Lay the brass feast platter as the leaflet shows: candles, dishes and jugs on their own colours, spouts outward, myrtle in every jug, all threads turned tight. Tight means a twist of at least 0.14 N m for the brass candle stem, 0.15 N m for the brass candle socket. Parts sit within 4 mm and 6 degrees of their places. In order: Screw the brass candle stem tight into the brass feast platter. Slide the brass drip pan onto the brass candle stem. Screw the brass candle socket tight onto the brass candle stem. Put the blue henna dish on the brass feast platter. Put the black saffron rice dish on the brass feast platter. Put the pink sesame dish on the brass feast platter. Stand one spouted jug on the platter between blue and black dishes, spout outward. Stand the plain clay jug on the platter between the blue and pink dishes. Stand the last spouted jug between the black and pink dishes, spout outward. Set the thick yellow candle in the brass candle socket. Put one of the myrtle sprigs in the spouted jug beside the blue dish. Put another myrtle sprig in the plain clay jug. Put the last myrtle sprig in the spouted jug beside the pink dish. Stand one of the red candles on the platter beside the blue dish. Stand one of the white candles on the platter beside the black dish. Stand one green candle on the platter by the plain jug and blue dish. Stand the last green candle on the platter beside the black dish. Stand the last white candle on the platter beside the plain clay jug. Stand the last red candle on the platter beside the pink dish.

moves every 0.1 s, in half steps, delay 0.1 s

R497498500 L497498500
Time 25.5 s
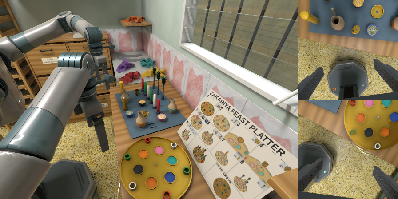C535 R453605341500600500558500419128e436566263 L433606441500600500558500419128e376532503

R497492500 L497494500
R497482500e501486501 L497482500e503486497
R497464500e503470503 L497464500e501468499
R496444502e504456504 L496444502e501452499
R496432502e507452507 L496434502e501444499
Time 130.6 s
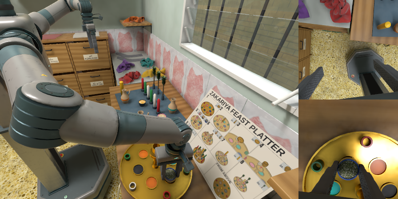C535 R521655330499600500402499482051e452545303 L401581521500600500551500414128e347511587

hold
R497500500500500500516
hold
R497498500
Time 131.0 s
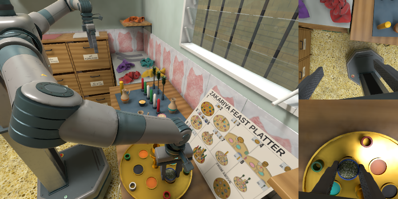C535 R521655330500600500402500482058e452545303 L401581521500600500551500414128e347511587

hold
hold
hold
hold
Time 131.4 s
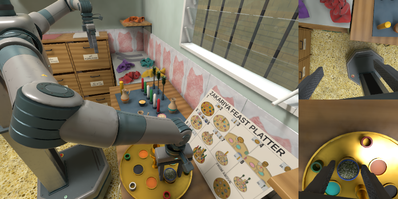C535 R521655330499600500402499482067e452545303 L401581521500600500551500414128e347511587

hold
R499482501
R499464501
R497436500500502500500
R496414502500504500500
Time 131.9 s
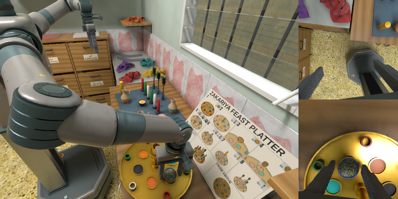C535 R521651330499600500402499482067e450545301 L401581521500600500551500414128e347511587

R496388502500506500500
R496368504500508500500
R495356511500510500500
R491354524500510500500
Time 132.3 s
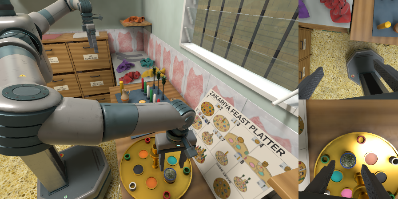C535 R521632331500600500401500486067e445543297 L401581521500600500551500414128e347511587

R484362548500510500500
R478378573499510501500
R470406601499510501500
R466436622499510501500
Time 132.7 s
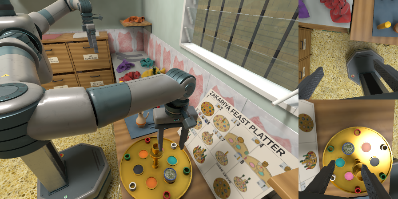C535 R518612340500600500400500492067e445541297 L401581521500600500551500414128e347511587

R461466637500510500500
R460490644500510500500
R457504644501510501500e555480550
R458512645501510501500e562474559
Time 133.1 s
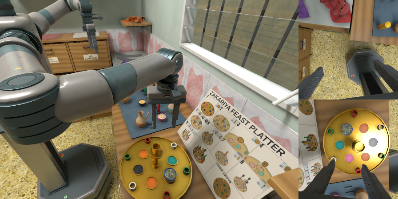C535 R513609362500600499400500498067e452539302 L401581521500600500551500414128e347511587

R458516645501512501500e568474568
R458516645501512501500
R458516645501510501500
R458518645503510500500
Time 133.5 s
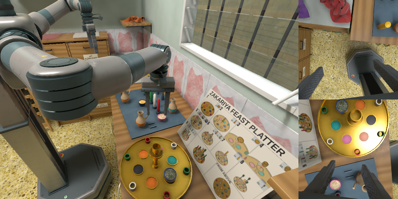C535 R507612385500600500400500504067e462535313 L401581521500600500551500414128e347511587

R458518645501510499500
R458518645501510499500e570486606
R457518644500510500500
R458518645501510501500
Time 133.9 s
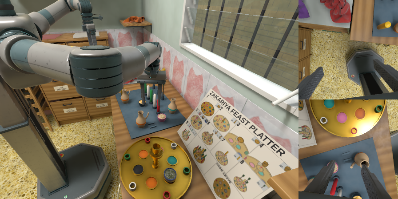C535 R501615408500600499400500509067e474533329 L401581521500600500551500414128e347511587

R458516645503510500500
R458516645503510500500
R460518644501510499500e548498632
R459518641501510499500e543502640
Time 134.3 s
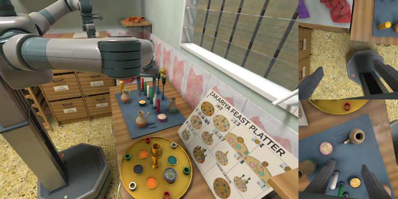C535 R495618431500600500401500515067e483533349 L401581521500600500551500414128e347511587

R462516630501510499500e533500631
R466514614501510499500
R474510591501510499500
R479506571501510501500
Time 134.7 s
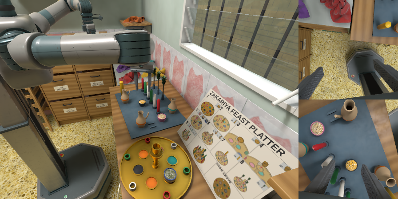C535 R490621450500600500402500521067e487533368 L401581522500600500551500414128e347511586

R486504547501510501500
R489502529
hold
R494500506501502499500
